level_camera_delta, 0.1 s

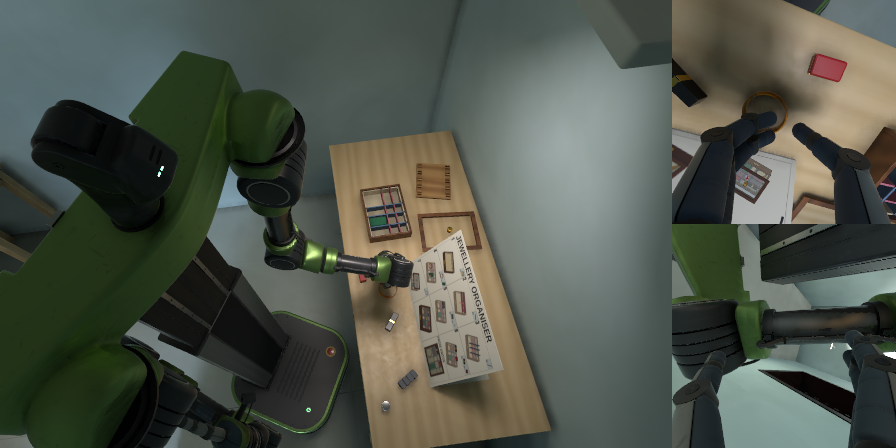R -317 763 33, -68 -64 36, -56 77 31, 126, tips 0 -75 146, 12 74 147, -12 74 147. L 115 1320 479, 0 100 0, -34 0 94, 17, tips 0 18 145, 12 -16 147, -12 -16 147. Base. Camera 2184, -4 88 47, 100 4 0

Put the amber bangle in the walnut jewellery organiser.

R500500500500500500500 L501511501500500500501t500500500i500500500m500500500 B500500500
